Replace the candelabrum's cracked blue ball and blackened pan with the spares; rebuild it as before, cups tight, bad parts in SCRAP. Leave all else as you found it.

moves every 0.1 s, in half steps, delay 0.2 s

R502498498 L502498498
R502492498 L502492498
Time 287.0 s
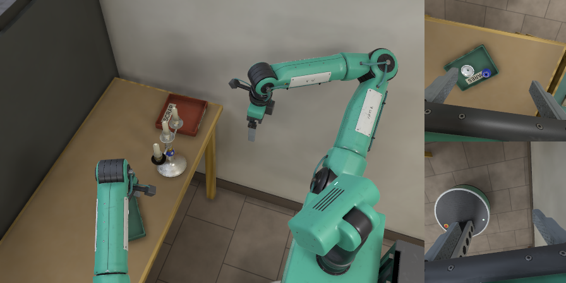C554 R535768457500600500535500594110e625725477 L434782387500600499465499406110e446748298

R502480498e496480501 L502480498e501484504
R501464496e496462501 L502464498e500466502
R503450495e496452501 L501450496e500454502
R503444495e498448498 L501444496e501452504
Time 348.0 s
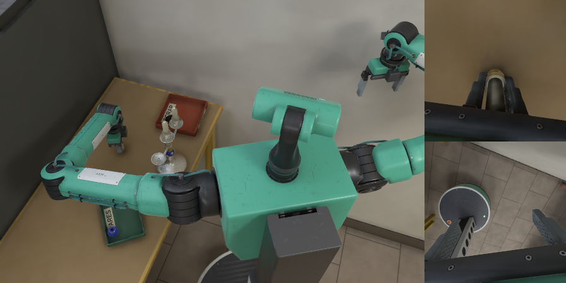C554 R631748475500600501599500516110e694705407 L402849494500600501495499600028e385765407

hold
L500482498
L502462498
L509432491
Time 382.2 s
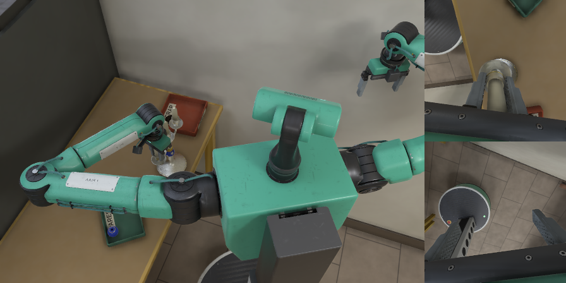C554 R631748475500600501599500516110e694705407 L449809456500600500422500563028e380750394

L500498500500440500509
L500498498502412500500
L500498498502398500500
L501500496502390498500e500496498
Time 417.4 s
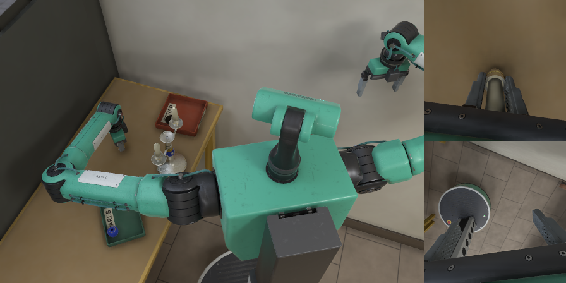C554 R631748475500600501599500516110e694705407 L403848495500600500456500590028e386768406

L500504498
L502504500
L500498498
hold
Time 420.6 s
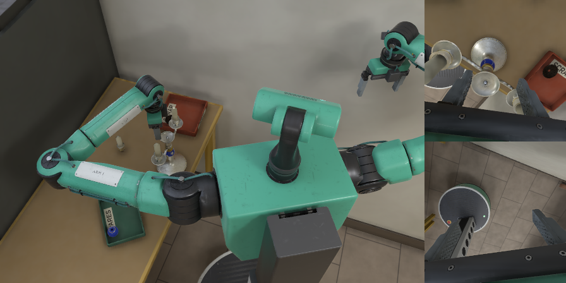C554 R631748475500600500599500516110e694705407 L452800477500600501492499600068e386757413

L515502494
hold
L500498498500500500500
hold
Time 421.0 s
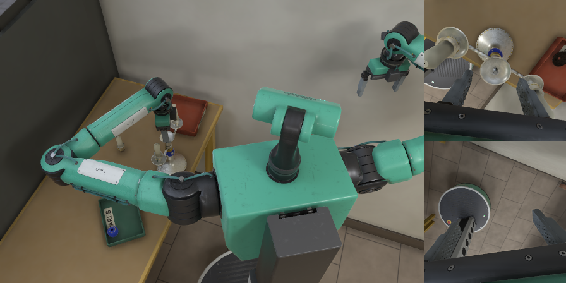C554 R631748475500600501599500516110e694705407 L456800476500600501496499600068e387758415

L500500498
L500508498
L500516498
L500528498
L500536498
L500532498
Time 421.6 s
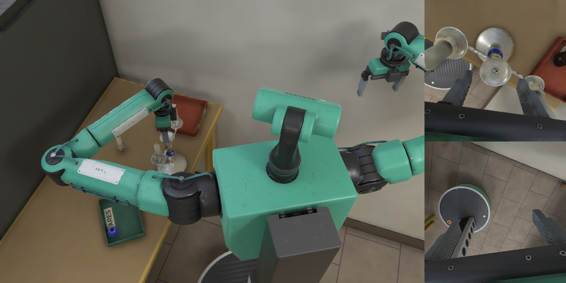C554 R631748475500600501599500516110e694705407 L456803476500600501496499600068e387760415

L500522498
L500510498
L500502498
hold
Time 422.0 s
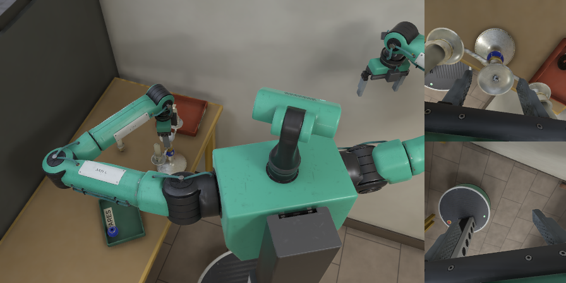C554 R631748475500600501599500516110e694705407 L456809476500600501496499600068e387762414

hold
L500498498500500500495
hold
L500498498500500500495
hold
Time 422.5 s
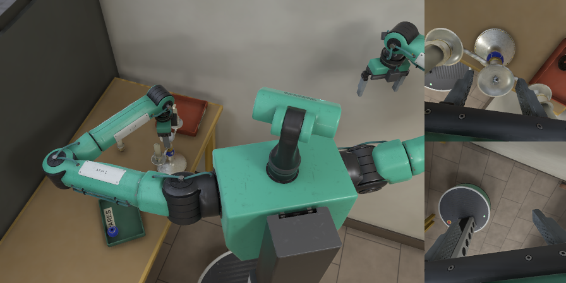C554 R631748475500600501599500516110e694705407 L456809476500600501496499600063e387762414

L500500498500500500495
hold
L500498498500500500495
L500498498
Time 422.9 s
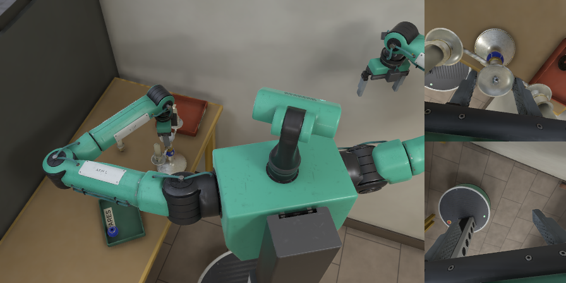C554 R631748475500600501599500516110e694705407 L456809476500600500496500600055e387762414

hold
hold
L500498498500500500495
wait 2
L500486498
L499474496
L498464498
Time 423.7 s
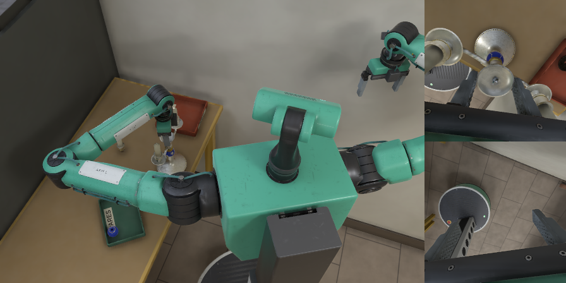C554 R631748475500600501599500516110e694705407 L456809476500600500496500600054e387761414

L495462505
L481472523
L467488546
L449510571e507498517
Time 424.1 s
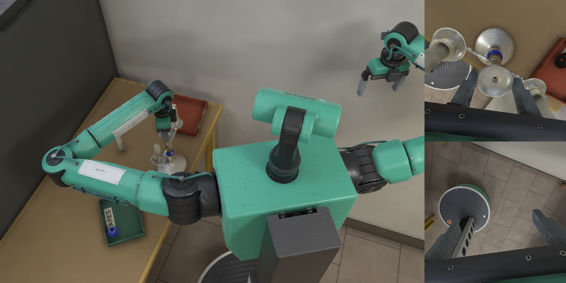C554 R631748475500600501599500516110e694705407 L455802477500600500496500600054e387759415

L437530589e510504523
L430546596
L430558596
L434568592
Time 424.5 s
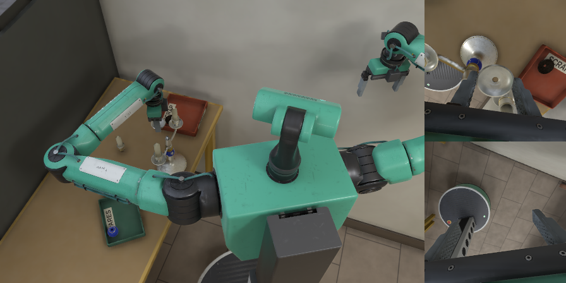C554 R631748475500600501599500516110e694705407 L444806493501600500496500600054e389760420

L437576587
L440582582
L445588578
L452598568
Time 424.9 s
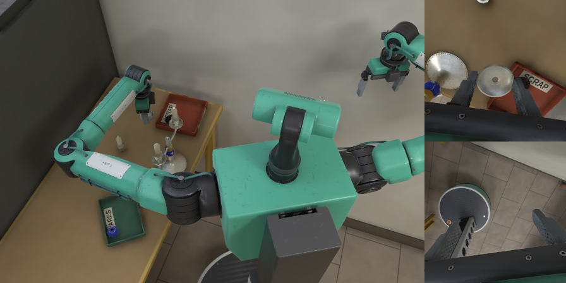C554 R631748475500600501599500516110e694706407 L430820513501600499496501600054e395766428

L460602555
L471596537
L483580521
L493556509
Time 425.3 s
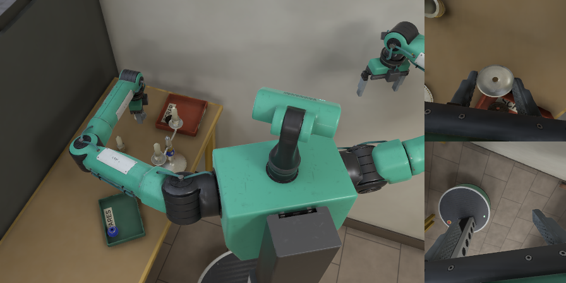C554 R631748475500600501599500516110e694706407 L421841526500600500496500600054e403774437

L498534502
L500516500
hold
hold
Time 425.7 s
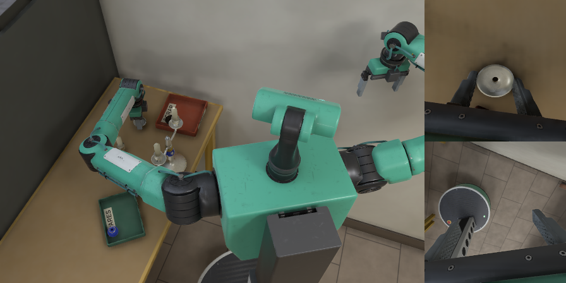C554 R631748475500600501599500516110e694706407 L419852528500600500496500600054e406777438

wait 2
L500500498
L500502498
L502504498
L502504498
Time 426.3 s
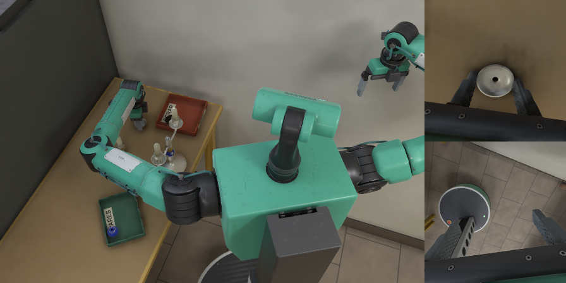C554 R631748475500600501599500516110e694706407 L419853529500600500496500600054e406778438

L500504498
L500504498
L500504498
L499506496
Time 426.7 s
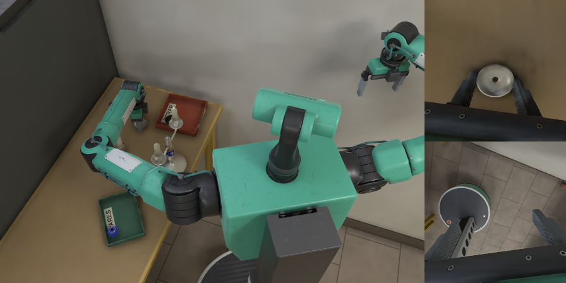C554 R631748475500600501599500516110e694706407 L419854529500600500496500600054e407778439

L500498498
hold
hold
hold
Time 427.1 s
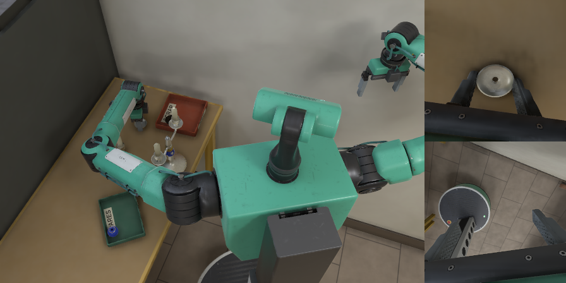C554 R631748475500600500599500516110e694706407 L419854529500600500496500600054e407778439

hold
hold
L499498496500500500514
hold
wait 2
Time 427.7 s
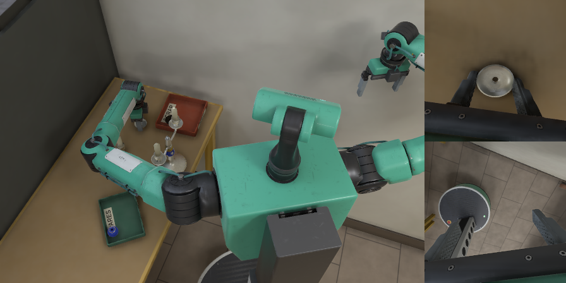C554 R631748475500600501599500516110e694706407 L419854528500600500496500600066e406778438

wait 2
L500484498
L500464498500502500500
L503432493502514500500
L508408485502528500495
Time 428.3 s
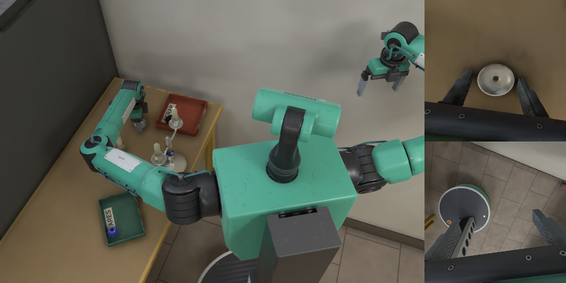C554 R631748475500600500599500516110e694706407 L419851528500600500497500600068e406777438

L517390469500542500500
L529382455500554500500
L539388441500560500495
L547398428500562500500
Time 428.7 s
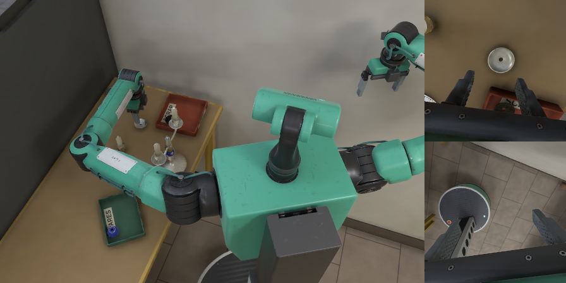C554 R631748475500600500599500516110e694706407 L423829523500600501525499597063e399768433

L556410416498562500495
L561420409498562500500
L566432404498560500495
L569442400500562500500
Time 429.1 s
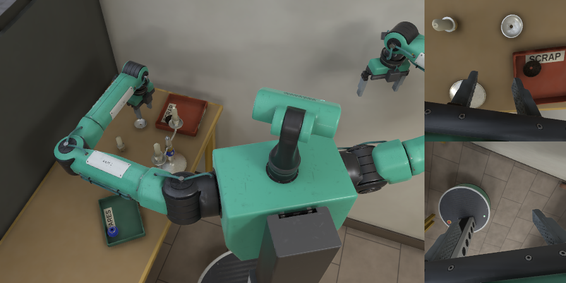C554 R631748475500600500599500516110e694706407 L434810507500600501564499577053e391761424

L571456398500562500495
L571470398498562500500e486486474
L561488411498560500500e494490485
L550506429498556498500e494496487
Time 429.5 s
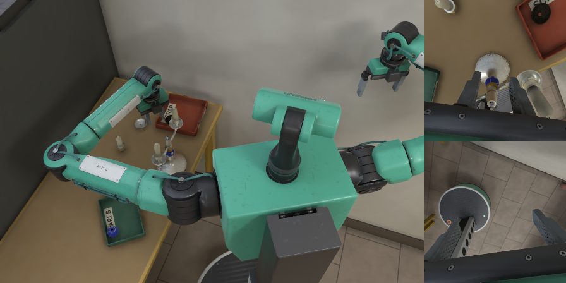C554 R631748475500600500599500516110e694705407 L448800486500600502591500541043e388757417

L531518455498542498500e499506494
L515520477498528500500
L505512493500514500500
hold
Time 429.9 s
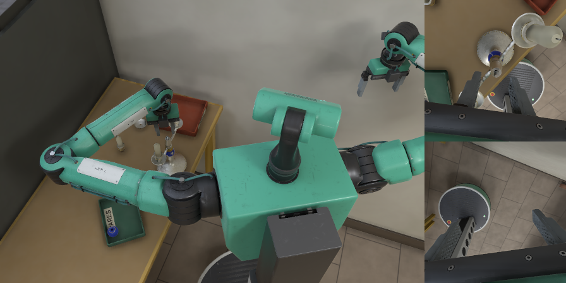C554 R631748475500600500599500516110e694705407 L456803476500600501599500511043e387757415

hold
L499500496
hold
hold
hold
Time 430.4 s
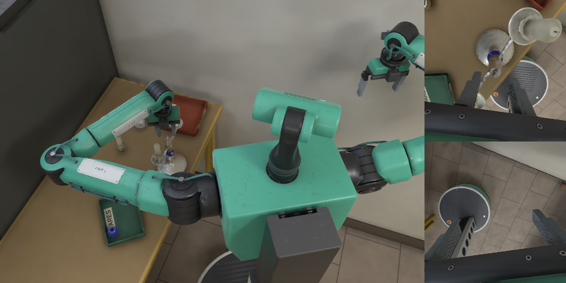C554 R631748475500600501599500516110e694705407 L456803476500600501600500509043e387757414

L500500498
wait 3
L498510498
L498524498
L500546498
L500566498
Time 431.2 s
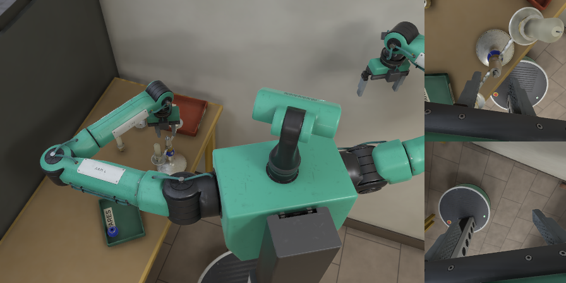C554 R631748475500600501599500516110e694705407 L456805476500600501600500509043e387758414

L500576498
L500572498
L500554498
L500534498
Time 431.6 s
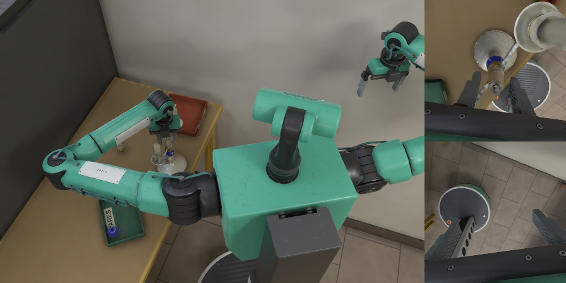C554 R631748475500600501599500516110e694705407 L455819476500600500600500509043e387764413

L500516498
hold
hold
hold
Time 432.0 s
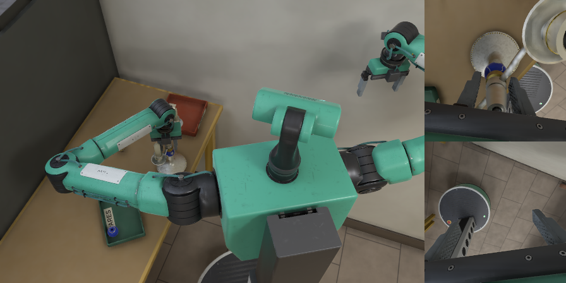C554 R631748475500600501599500516110e694705407 L455826476500600501600500509043e388766413

hold
hold
L500496500
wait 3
L500498500
L500498502500500500460
L500500500500500500460
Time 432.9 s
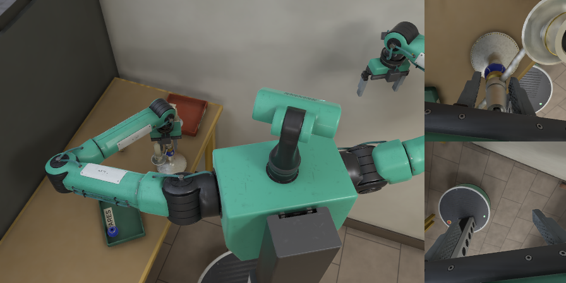C554 R631748475500600501599500516110e694705407 L455826476500600501600500509043e388766413

L500500498500500500469
hold
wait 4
L500488498
L500476498
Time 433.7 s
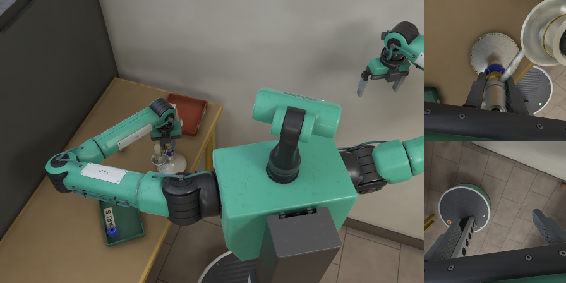C554 R631748475500600501599500516110e694705407 L456825477500600501600500509028e388766413

L500462498
L500456498
L500450498
L500452498
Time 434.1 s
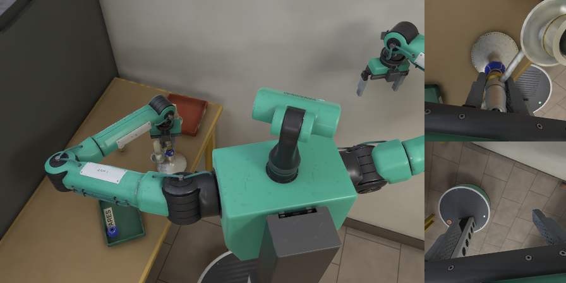C554 R631748475500600500599500516110e694705407 L456820477500600501600500509028e387764413

L500454498e499480506
L500456498e499480506
L500456498e499480506
L499458496
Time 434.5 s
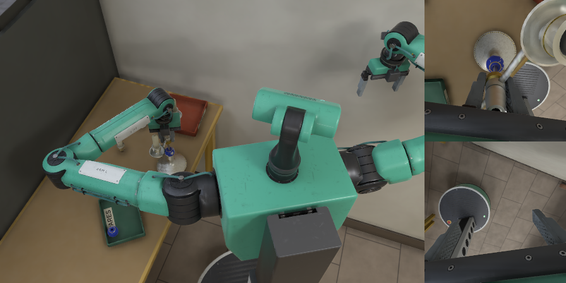C554 R631748475500600500599500516110e694705407 L456811477500600501600500509028e387760414

L497456496
L493456497
L476460500
L456474503
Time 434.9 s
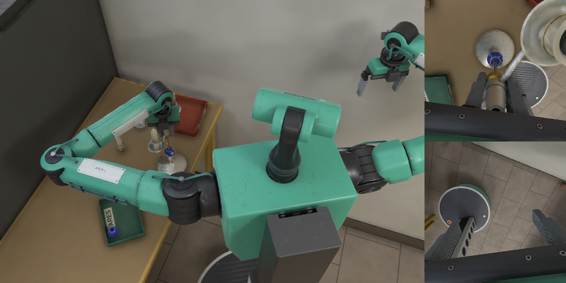C554 R631748475500600500599500516110e694705407 L455803477500600501600500509028e387757414

L426504506
L406536507
L400566508
L408584509
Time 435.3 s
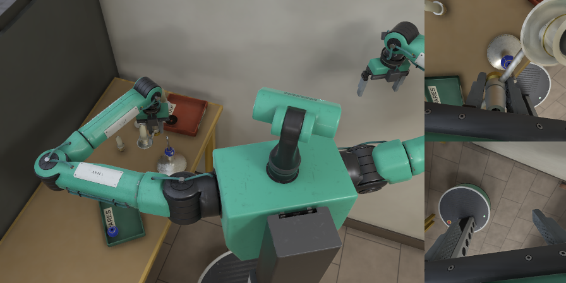C554 R631748475500600501599500516110e694706407 L441804478500600500600500509028e383756405

L422600508
L438608508
L454616503
L466614503e505524503
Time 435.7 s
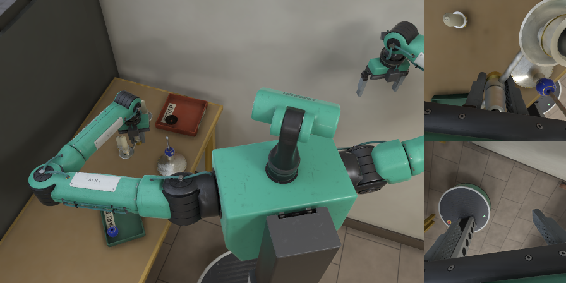C554 R631748475500600501599500516110e694706407 L424825480500600500600500509028e382760398

L482600501
L492580501
L500554498
L502532500
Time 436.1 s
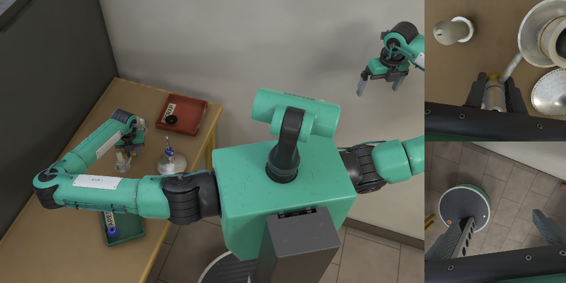C554 R631748475500600501599500516110e694705407 L418847481500600500600500509028e383765399

hold
L502500498
hold
hold
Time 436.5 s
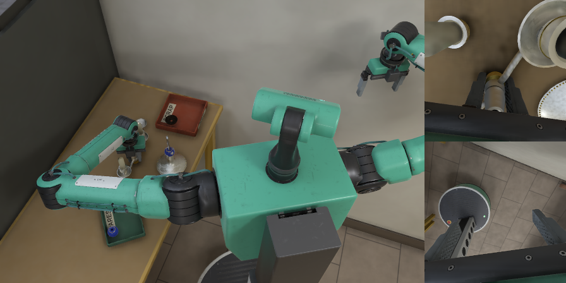C554 R631748475500600501599500516110e694705407 L418852481500600501600500509028e384767400

L502496498
L502498498
L502500498
L500500498
L500500498
L502500500
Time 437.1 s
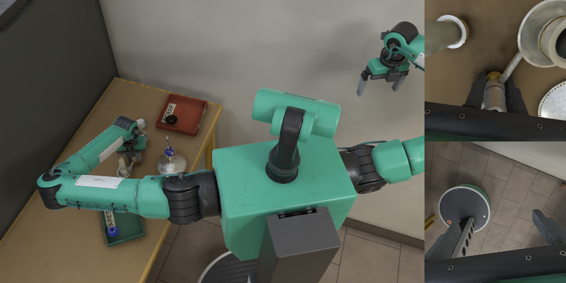C554 R631748475500600501599500516110e694705407 L419853481500600500600500509028e384767400

L502494498
hold
hold
hold
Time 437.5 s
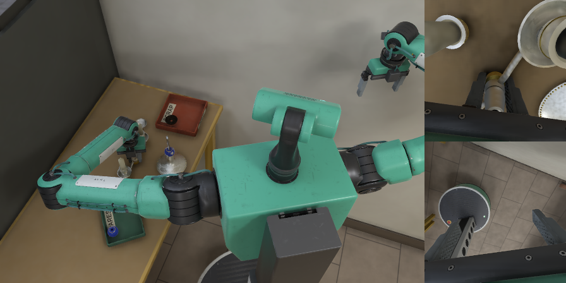C554 R631748475500600501599500516110e694705407 L419853481500600500600500509028e384767400

hold
hold
L500494500500500500514
L500498500
hold
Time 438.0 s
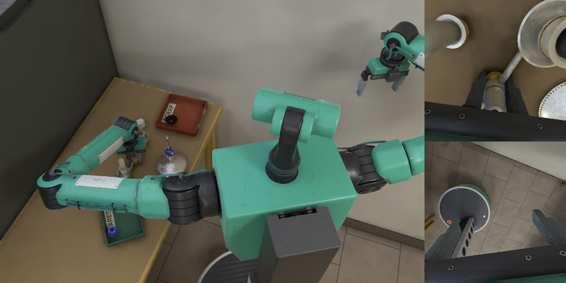C554 R631748475500600501599500516110e694705407 L418853481500600500600500509029e384767400

hold
hold
hold
L502484498
L502464498
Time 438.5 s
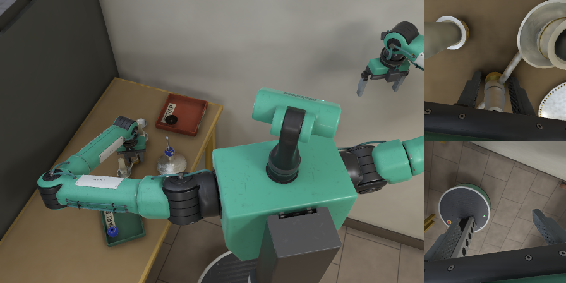C554 R631748475500600501599500516110e694705407 L418853481500600500600500509042e384767400

L499432496
L499404496
L502380498502496500500
L508368497506490499507
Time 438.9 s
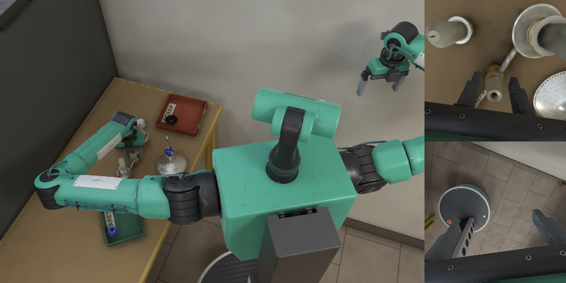C554 R631748475500600500599500516110e694705407 L419840481500600501600500509042e383763398

L519368493510480500500
L533372489515472504500
L552380484519468505500
L572396479519466505500e499478508
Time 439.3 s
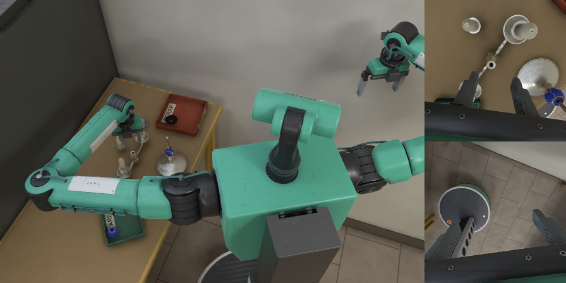C554 R631748475500600500599500516110e694705407 L422813480498600508598500522049e381756393

L595426473517464505500e503488532
L613456470517464507500
L617498471518466509500
L611532474518466509500
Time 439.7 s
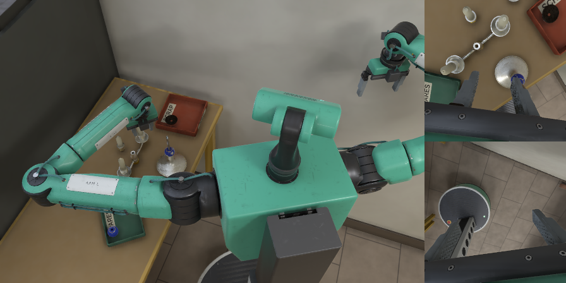C554 R631748475500600501599500516110e694705407 L441796475490597520589500546049e381753399

L590568482516464510500
L564588492514464512500
L531590503514464512500e538560561
L504578510514468512500e530546536
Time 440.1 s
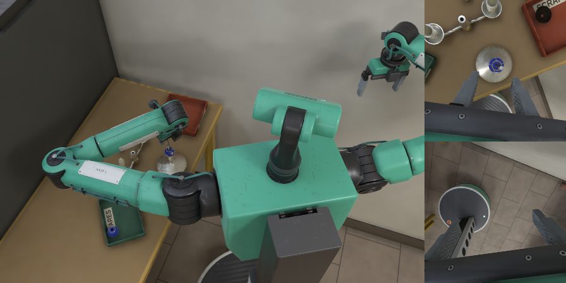C554 R631748475500600500599500516110e694705407 L460808471475593527575500567049e390765418

L489554510510476511500
L489532506507484507500
L492514501
L496504499
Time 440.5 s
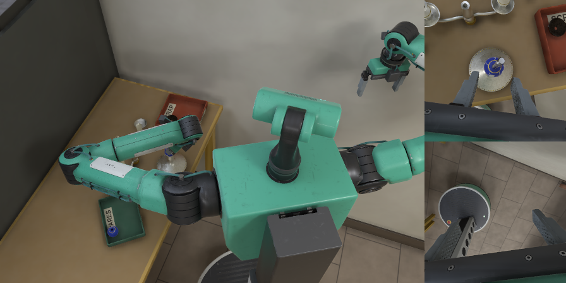C554 R631748475500600501599500516110e694705407 L460821473463588529561499579049e394772423

L498500498500500500500
hold
L500500498
L496508501
L490518504
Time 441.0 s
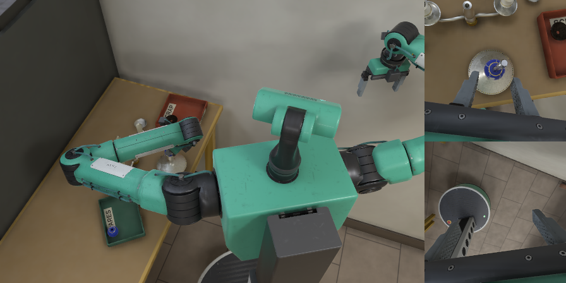C554 R631748475500600501599500516110e694705407 L459822474463588529560499580049e394773423

L483536509
L480548511
L482542511
L487528506
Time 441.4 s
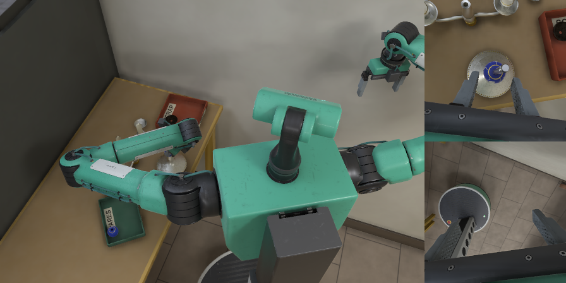C554 R631748475500600501599500516110e694705407 L457827475463588529560499580049e393774421

hold
hold
L500498498
hold
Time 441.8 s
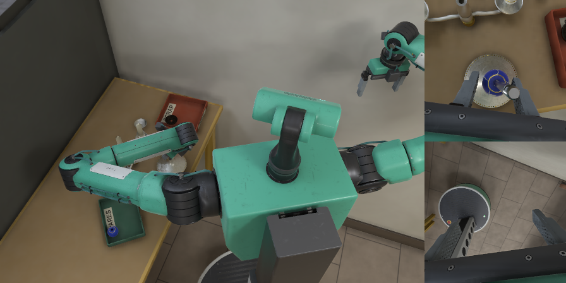C554 R631748475500600501599500516110e694705407 L455833477463588529560499580049e393775419

L500500498500500500494
hold
L500498500500500500494
L500498500
L500498498500500500494
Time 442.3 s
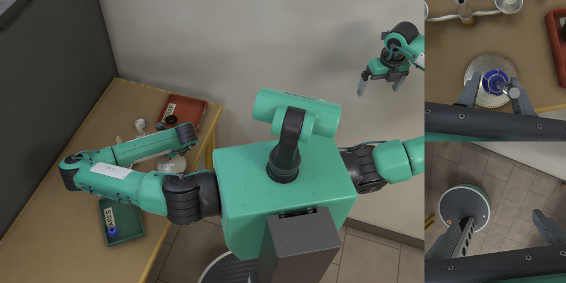C554 R631748475500600501599500516110e694705407 L455833477463588529560499580038e393775419

hold
L500498498500500500494
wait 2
L500488498
L500474498
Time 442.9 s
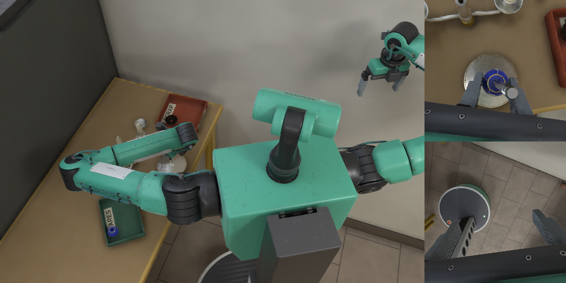C554 R631748475500600501599500516110e694705407 L455833477463588529560500580038e393775419

L500464498
L500460498
L498458498e495478507
L499460496
